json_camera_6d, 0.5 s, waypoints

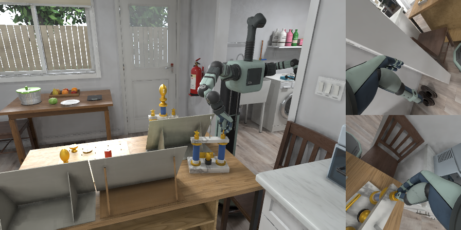R 276 84 1215, -14 93 35, 99 14 2, 1, tips 12 31 104, 14 44 104, 4 44 105, -10 44 102. L 995 -165 1802, 1 94 34, 21 -34 92, 81, tips 13 10 103, 18 -89 104, 3 -90 105, -11 -90 102. Base. Camera 1507, 1 -94 -34
{"right": {"position": [0.276, 0.084, 1.215], "rotation": [0.030, -0.350, 0.936, 0.990, 0.143, 0.021], "gripper": 0.001, "thumb": [0.012, 0.031, 0.104], "index": [0.014, 0.044, 0.104], "middle": [0.004, 0.044, 0.105], "ring": [-0.010, 0.044, 0.102]}, "left": {"position": [0.995, -0.165, 1.802], "rotation": [-0.977, -0.068, 0.201, 0.212, -0.337, 0.917], "gripper": 0.081, "thumb": [0.013, 0.010, 0.103], "index": [0.018, -0.089, 0.104], "middle": [0.003, -0.090, 0.105], "ring": [-0.011, -0.090, 0.102]}, "base": [0.000, 0.000, 0.000]}

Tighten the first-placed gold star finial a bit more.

{"right": {"position": [0.280, 0.084, 1.213], "rotation": [0.392, -0.318, 0.863, 0.910, 0.272, -0.313], "gripper": 0.000, "thumb": [0.015, 0.053, 0.094], "index": [0.016, 0.032, 0.099], "middle": [0.004, 0.038, 0.102], "ring": [-0.010, 0.041, 0.101]}, "left": {"position": [0.995, -0.165, 1.802], "rotation": [-0.977, -0.068, 0.201, 0.212, -0.337, 0.917], "gripper": 0.081, "thumb": [0.013, 0.010, 0.103], "index": [0.018, -0.089, 0.104], "middle": [0.003, -0.089, 0.105], "ring": [-0.011, -0.090, 0.102]}, "base": [0.000, 0.000, 0.000]}
